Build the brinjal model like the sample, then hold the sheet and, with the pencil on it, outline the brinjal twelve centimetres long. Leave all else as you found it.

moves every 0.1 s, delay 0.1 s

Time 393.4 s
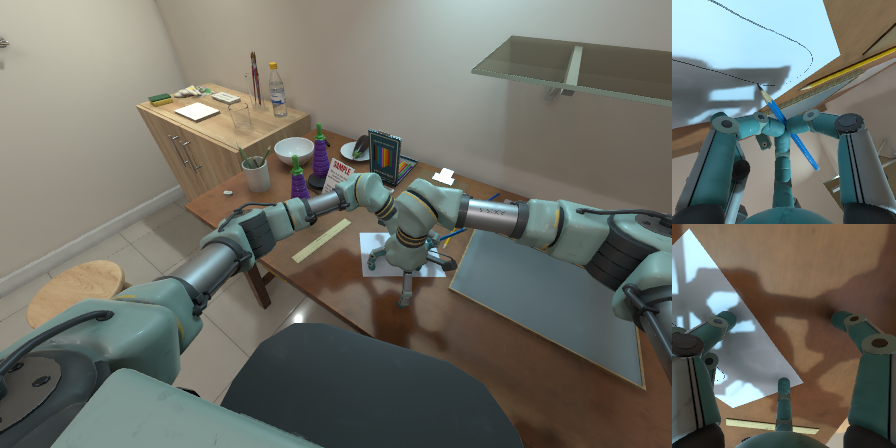C546 R537631334500600499413499451116t500434647i557533647m443533646e597561299 L562624354578558475530500595002t500512632i505495632m495495632e455591334 E517546

L498488500
Rm501499502 L500489499
hold
hold
L500498500
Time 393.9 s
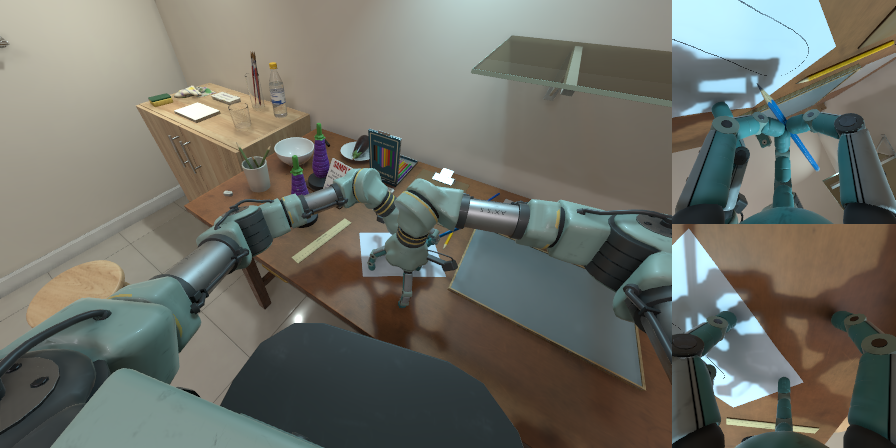C546 R537631334499600499413499451116t500434647i557533647m443533647e597561299 L561621354578557475530500595002t500512632i505495632m495495632e454590335 E517546

R500507497
hold
Rm501499500
Rt500502500i500500499
R500505498
R501498498m501499500
R500488496 L498499499
R498474490 L489497498501500502500
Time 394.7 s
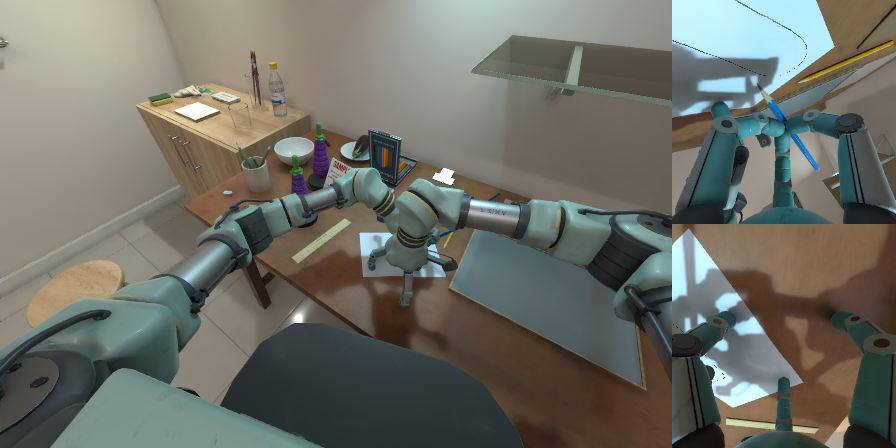C546 R537631334499600499413499450116t500434646i557533646m443533647e597561298 L561621354578557475531500595002t500512632i505495632m495495632e454589334 E517546

R495460482t500500501i500500501 L476494496502501503500
R491456471t500499500m499501500 L459490493504502506500
R489459463 L445487491506503508500e453487503
R489469464 L434486490507503510500
R491477470t500499500 L429487490507503511500
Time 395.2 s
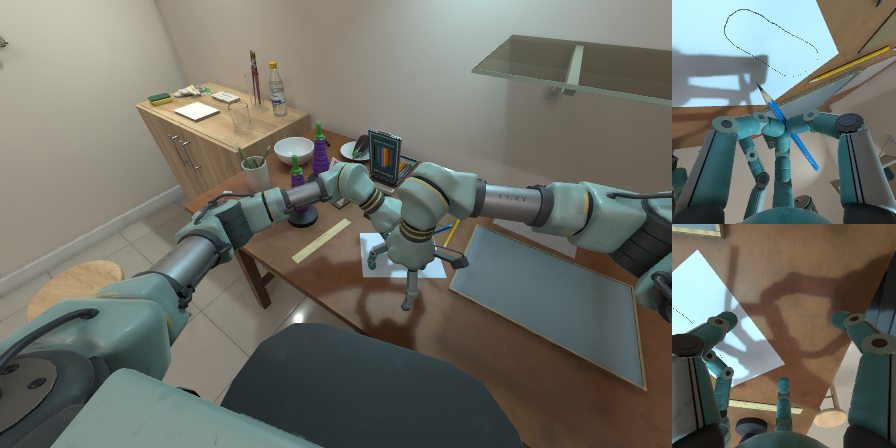C546 R535618325499600498413498450115t500435647i557533647m443533647e598554298 L548619353574563476532498595002t500512632i505495632m495495632e444587335 E517546

R495486481 L428488490507503512500
R497492490 L427488491507503512500
L427489492507503512500
L427490495507503512500
L427492498507504512500
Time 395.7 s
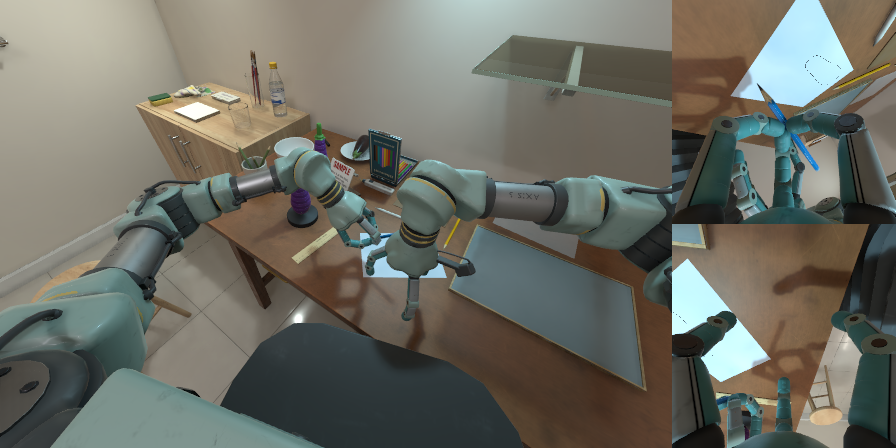C546 R533613319499600497413498450116t500434647i557533647m443533647e599551297 L520615350562576481536493593002t500512632i505495632m495495632e421578334 E517546

L427494503507504512500
L428497508507504511500
L429498513508503511500
L430500516508503511500
L430501519508503511500
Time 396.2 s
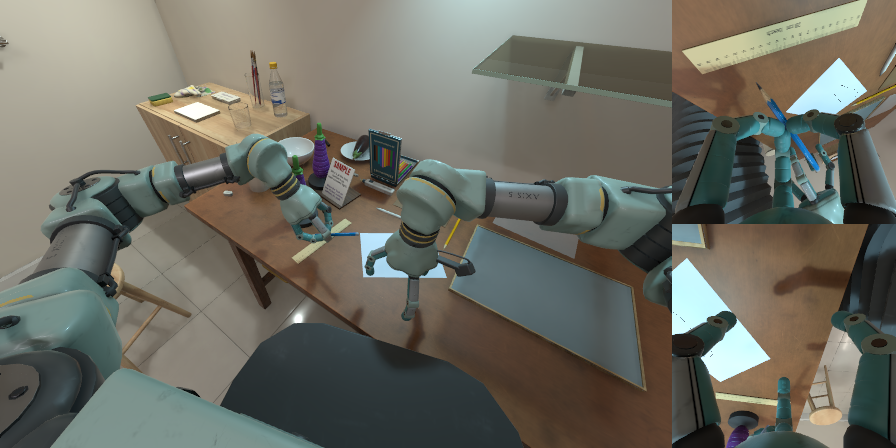C546 R533613319499600497413498450116t500434647i557533647m443533647e599551298 L491614353550586487541490591002t500512632i505495632m495495632e402568328 E517546

L431502522507503511500
L432503525507503511500
L433503528507503510500
L434503529507503510500
L435503531508502509500
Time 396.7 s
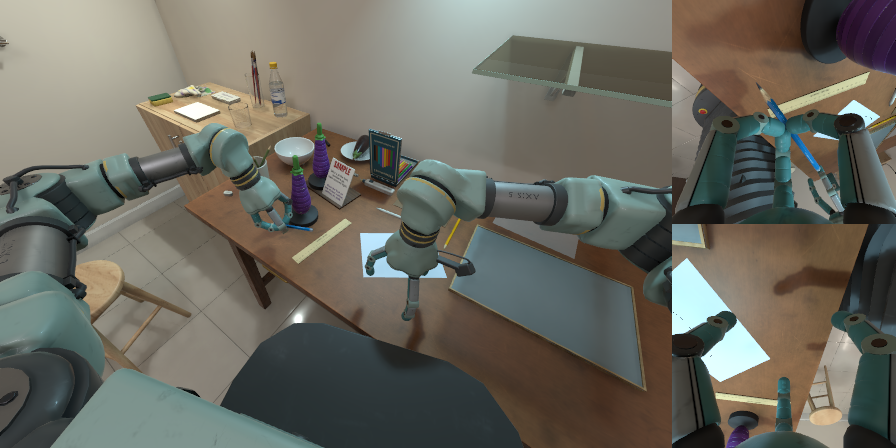C546 R533613319499600497413498450116t500434647i557533647m443533647e600551298 L464616363537593494546487588001t500512632i505495632m495495632e390562320 E517546

L435504532508502509500
L436506533508502510500
L437508533508503510500
L437513533509503511500
L439517533509503511500
